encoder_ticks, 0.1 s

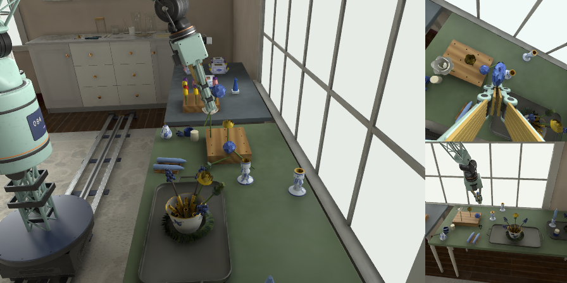R joints 18 40 100 5 21 -39, 885 -264 275, 31 -7 -95, 26 -95 15, 1. Torso joints 158. Base. Camera 849 -1296 689, 4 88 -48, 100 -6 -3
2251,2508,3189,2106,2286,1604,1,158,0,0,2048

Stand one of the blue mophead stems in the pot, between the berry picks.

2296,2517,3181,2226,2314,1376,0,158,0,0,2048
